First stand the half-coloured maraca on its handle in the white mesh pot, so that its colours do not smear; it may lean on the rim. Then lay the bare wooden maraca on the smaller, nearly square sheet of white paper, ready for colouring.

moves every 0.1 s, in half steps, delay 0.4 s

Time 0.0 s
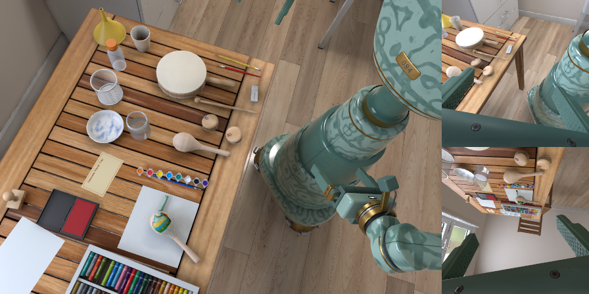C570 R535676407457559431590534474110e628626455 L576676300482555581596528503110e657630252

hold
R496496491502496499500
R488492477503490500495
R472486453506482501500
R460480427508472501492
R454476415511466502500e390520510
R450476410513464500491e378520497
R450478410511464502500
R450478410512464503491
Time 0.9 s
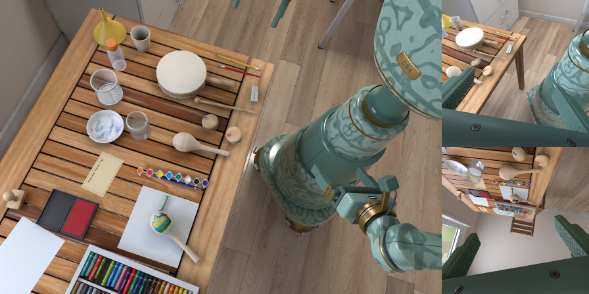C570 R530674397466562429593536487097e617628457 L576676300482555581596528503110e657630252

R452480413512466503500
R451480412512466503489e380504443
R450482410511464504500e386502425
R452484409511464504489e395496414
R453488408512466506500
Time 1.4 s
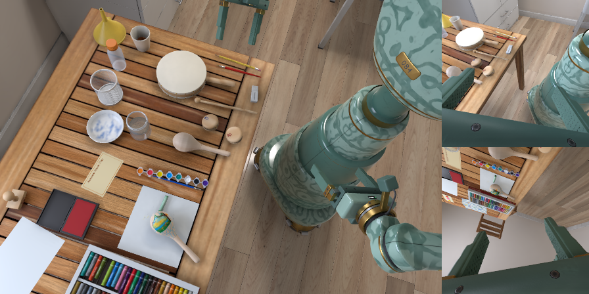C570 R517668373489570429590537522079e583631453 L576676300482555581596527503110e656630253

R453492408512468506493
R453494408510470507500
R456496408510472507500
R464498422510476507500
R476500445508484504500
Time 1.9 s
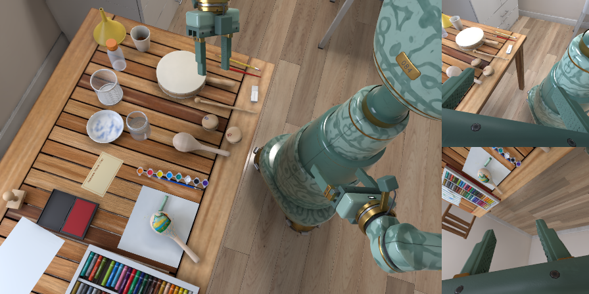C570 R503665348508577437577536553050e555629429 L576676300482555581596527503110e656630253

R489500468504492502500
hold
R500500500
hold
hold
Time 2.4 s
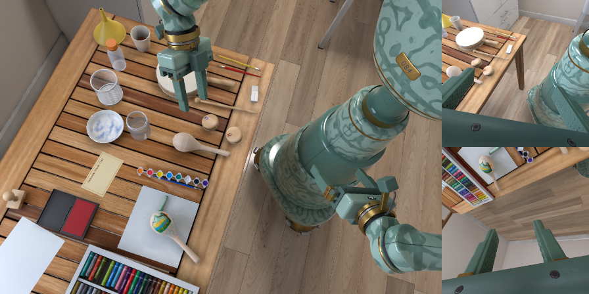C570 R495665331516582445564534569050e543622406 L576676300482555582596527503110e656630253

R502502499 L500502500
R500510500e500512500 L500510500e499502488
R500522500e497522502 L501522502e497510482
R500534500e495532506 L500532500e497522482
R500542500e495538506 L500540500e496530485
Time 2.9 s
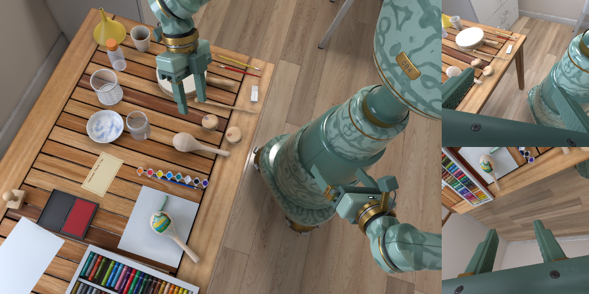C570 R495665330516582445564534569050e543622406 L576677300482555582596527503110e656630253

R501550502e496542505 L502550499e496534488
R500552500e497540502 L500552500e494536492
R500546500e497540502 L500546500e495536494
R500540500e495540504 L501540502e498536494
R501538502e495540506 L502538499e498536491
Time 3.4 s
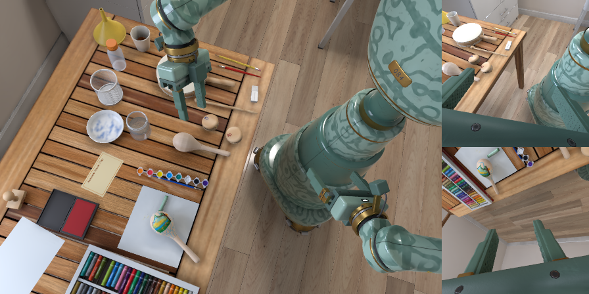C570 R495675330516582445564534569050e542630407 L576686300482555582596527502110e655636249

R501538502e496540505 L502538499e498536491
R501542502e495542504 L500542500e498538494
R500540500e495540504 L501540502e498538494
R500540500e495540504 L500540500e497536492
R500542500e495540504 L500542500e497536492
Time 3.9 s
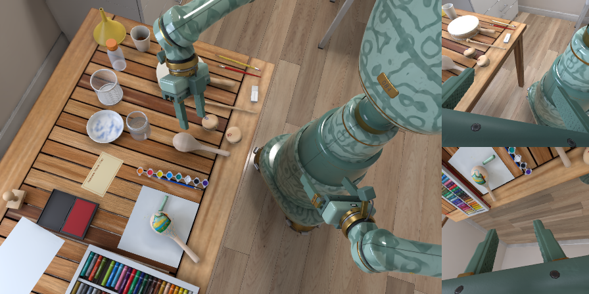C570 R494687331515582445564534569050e541641408 L576698300482555582596527503110e655646247

R503540500e495540506 L500538500e498536494
R501538502e495540506 L500536500e500536493
R501538502e494540505 L500538500e498536491
R500538500e494540505 L501540502e497538492
R500540500e494540505 L501542502e498538494
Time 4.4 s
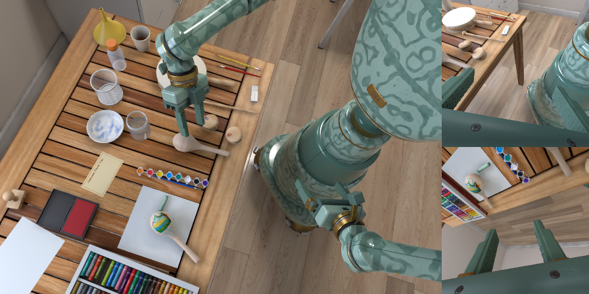C570 R495698330516582445564534569050e540652409 L576710300482555582596527503110e654656245

R500540500e492538506 L503540500e497536492
R500538500e490538507 L500538500e497534490
R500532500e490538510 L500534500e496534488
R500524500e488532511 L500524500e499530486
R501514502e490518510 L500512500e500516490
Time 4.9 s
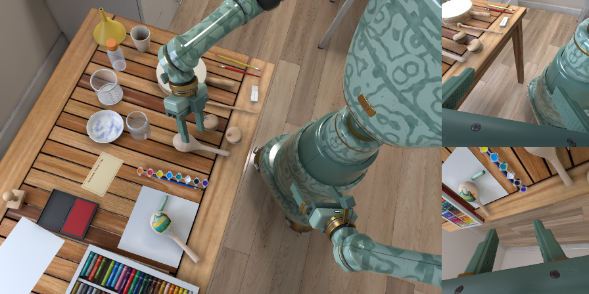C570 R494709331516582445564534569050e538663411 L576720300482555582596527502110e653666243

Re495502506 Le498502494
hold
hold
R502500499
hold
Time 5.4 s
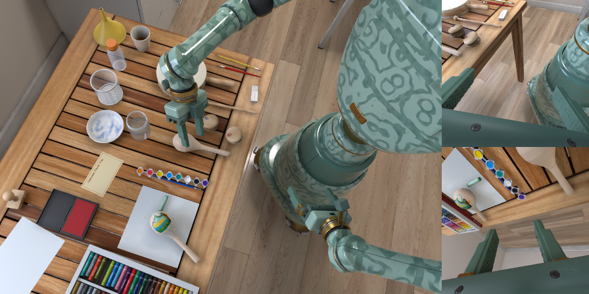C570 R494715331516582445564534569050e536669413 L576726300482555581596527503110e653672240

hold
L501504502
Re498506501 L501506502e499506498
L500510500e499508496
R500498500e495510504 L502512499e499510496
Re494510505 L500514500e499514496
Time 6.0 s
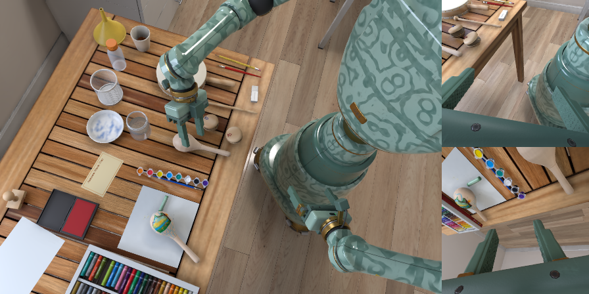C570 R495715330516582445564534569050e536669413 L576726300482555582596527503110e652672241

Re492514506 L500518500e498518497
R501500502e492518506 L500522500e499522496
Re490518507 L500526500e499524496
R500498500e488520507 L500528500e499526496
Re488522507 L502530499e498530494
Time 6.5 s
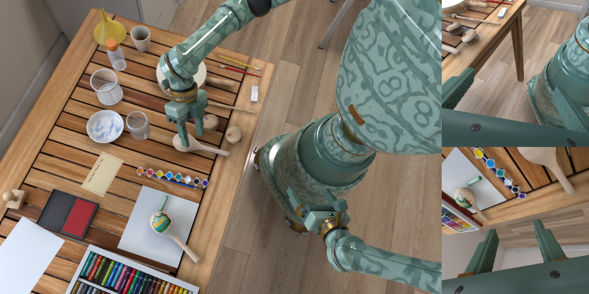C570 R495714330515582445564534569050e534672414 L576730300482555582596527502110e652675240

Re486524508 L503532500e498532494
Re485524506 L501536502e498534494
Re483524508 L500538500e496536495
Re483524508 L500538500e498538494
R500498500e482526506 L500540500e497540492
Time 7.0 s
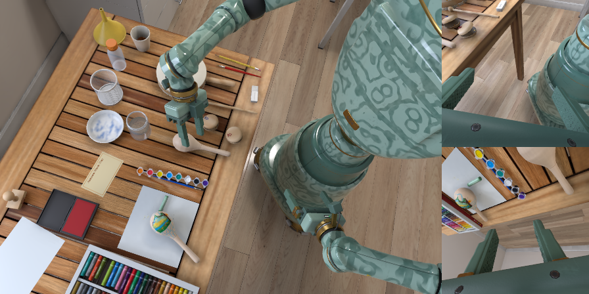C570 R494714331515582445564534569050e531678417 L576737300482555582596527503110e652683238

Re480526507 L500544500e495542494
Re479526506 L500544500e495542494
Re481526504 L501544502e498542494
Re481526504 L501546502e496542495
Re481524504 L500546500e496542495
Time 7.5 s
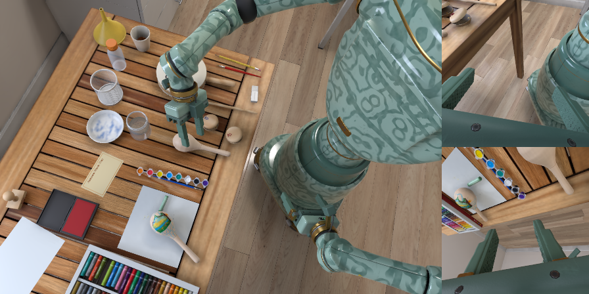C570 R494714331515582445564534569050e526685419 L576748300482555582596527503110e651693237

Re478522504 L502546499e495542494
Re478524504 L502544499e497540492
Re478524501 L501542502e497542492
Re478522501 L500540500e497540492
Re478522501 L501542502e494540492
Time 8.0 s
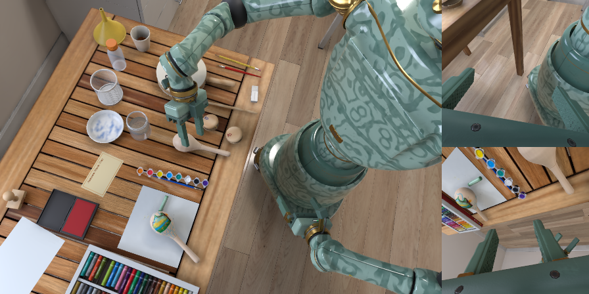C570 R494714331515582445564534569050e521691420 L576761300482555582596527503110e650704235

Re478522501 L500540500e494538492
Re477522500 L500538500e496538491
Re477522500 L500538500e496538491
R500500500e477522500 L501538502e496540491
Re476520498 L500536500e496538491
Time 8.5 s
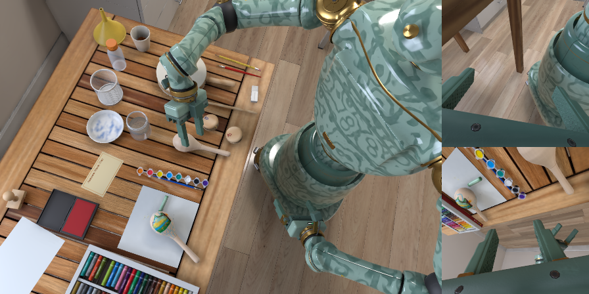C570 R495714330516582445564534569050e515697420 L576772300482555582596527503110e649715233

Re478520497 L500534500e496536491
Re478520497 L500534500e496536491
R500500500e480518497 L501530502e496532491
Re483514498 L500526500e497526492
R501500502e486512498 L503524500e496524495
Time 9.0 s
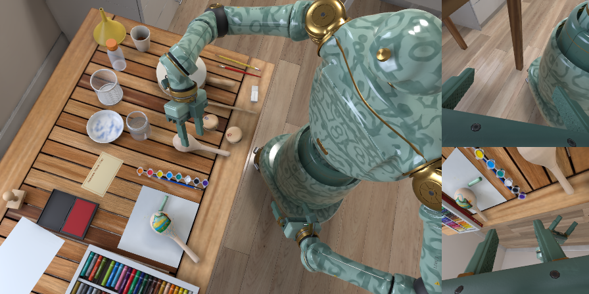C570 R494714331516582445564534569050e509703420 L576783300482555581596527503110e648725230

R501500502501500502500e488510497 L502522499e496520495
Re490508497 L500520500e496518495
Re492508499 L501516502e498516497
R500502500 L501512502e498512497
L500508500e498508497
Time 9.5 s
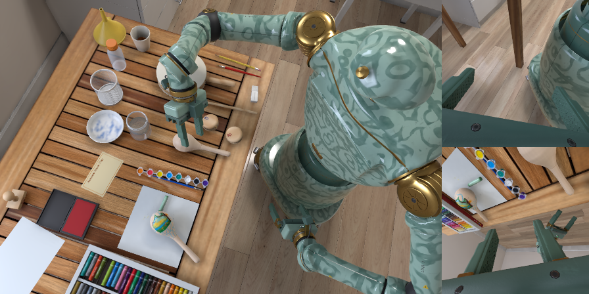C570 R494714331515582445564534569050e505707420 L576790300482555582596527503110e647732228

hold
hold
hold
hold
R496506485503500500500
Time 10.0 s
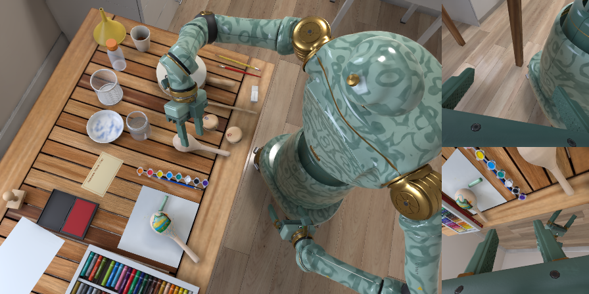C570 R494715331515583446564534569050e503708419 L576794300482555582596527503110e647735227

R493512468506500501500
R488520444511500502500
R482526426516500501500
R479528416517500502500
R478528411517500502500
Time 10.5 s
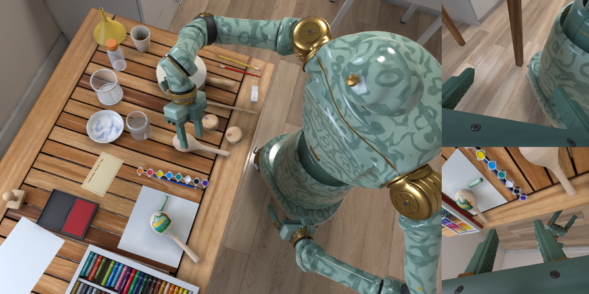C570 R494716327515584447563533570050e502708415 L576794300482555582596527503110e647735227

R480526410517502502500e498488391
R481524412516504505500e508486391
R486524411514504505500e515484394
R490524410512504503500e524482392
R494528409511506504500
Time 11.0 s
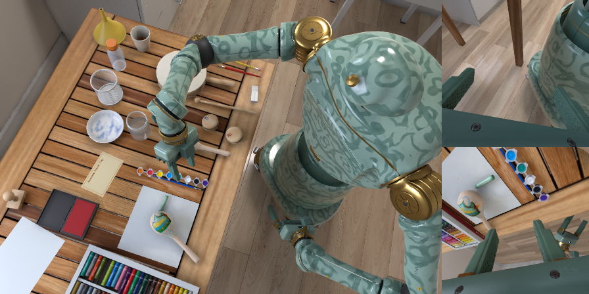C570 R488723305515591461563521574050e498704389 L576794300482555582596527503110e646735227

R502528409508506504500
R510530413505506504500
R515532416502506503500
R515526436500506503500
R512516456
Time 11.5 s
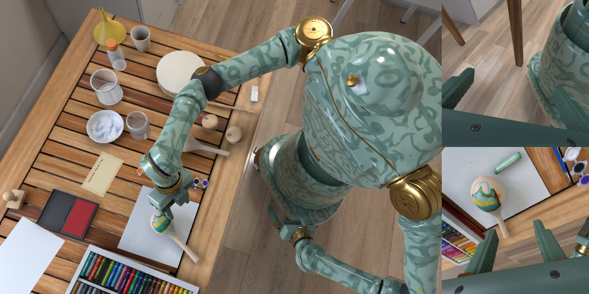C570 R486731281512595472566513574050e506699360 L576794300482555582596527503110e647735227

R506506478498502501500
hold
hold
hold
R496516501500500500497
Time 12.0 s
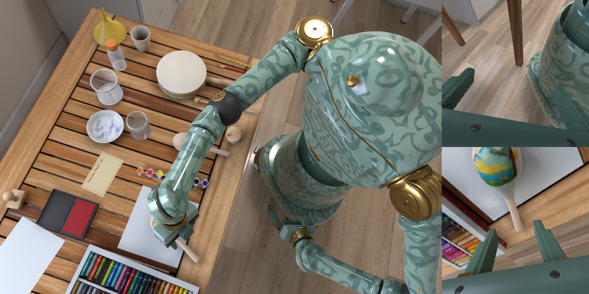C570 R489737266511596473568513572050e516695344 L576794300482555582596527503110e646735227

R492532503500500500490
R491548504
R486556505498500501493
R491556502
R495548496500500503497
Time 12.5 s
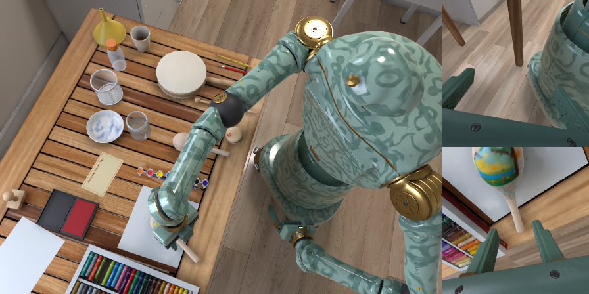C570 R488740266511596473568513572040e516697344 L576794300482555582596527503110e647735227

R499534496
R500522497
R500512500500500500500
hold
R500498500
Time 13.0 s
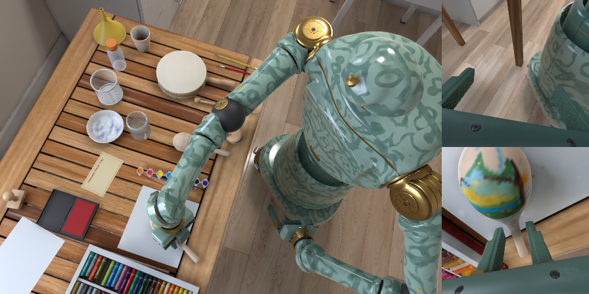C570 R486753266510596473568514572030e519702343 L576794300482555582596527503110e647735227

R500498500500500500470
hold
hold
hold
hold
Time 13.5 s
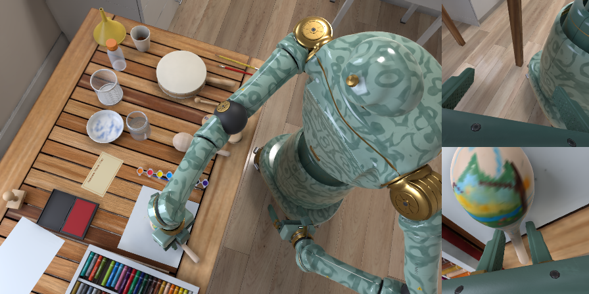C570 R485755266510596473568513572016e520702342 L576794300482555582596527503110e647735227

hold
hold
hold
R503496500
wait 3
R500486503
R498472507
R488456521501498504500
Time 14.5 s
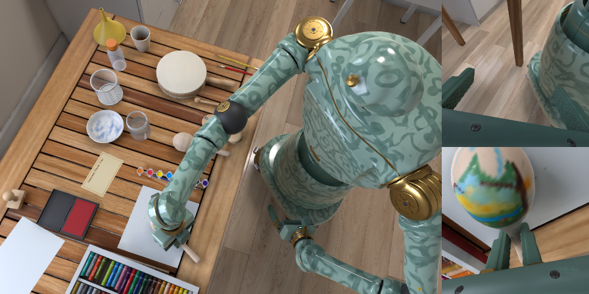C570 R486755266510596473568513572015e519702342 L576794300482555582596527503110e647735227

R476446535502494509500
R459446556504492512500
R447450572506490515500
R438454584509490518500
R438458584510490520500
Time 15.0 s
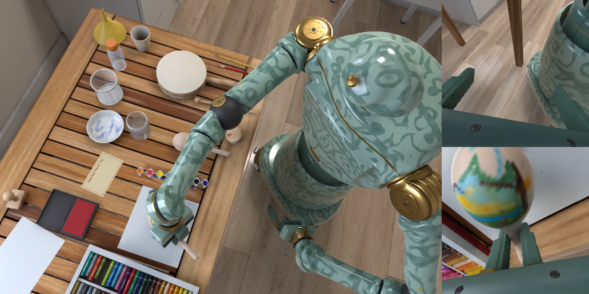C570 R483747270507596473566515573015e514701347 L576794300482555582596527503110e647735227

R436458585510490520500
R436460588513490520500e470478560
R437460590514492522500
R440462590516492521500
R441462592516494521500
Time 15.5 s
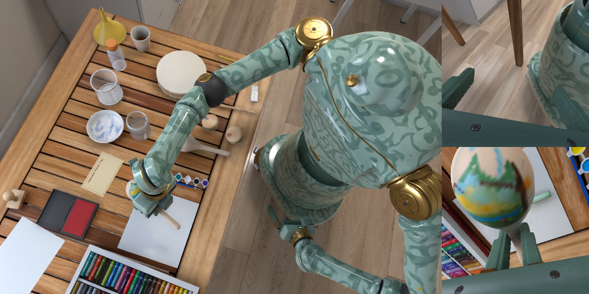C570 R467735291493598480556521580015e504699364 L576794300482555582596527503110e647735227

R441464592516494521500
R442464593517494522500
R442464596520494523500
R445464594521496524500
R446464598522498523500
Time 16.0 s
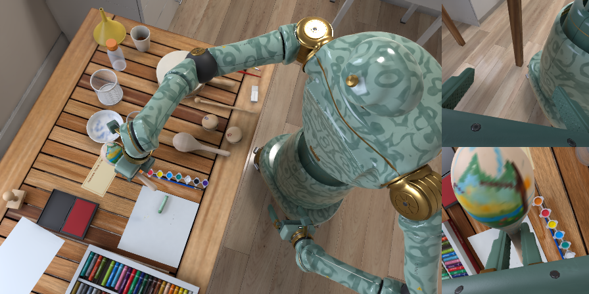C570 R451725315474596492547520586015e498694380 L576794300482555582596527503110e647735227

R449466598522498523500
R450466600525498524500
R453466600525498524500
R458466597524498522500
R469474576519500518500
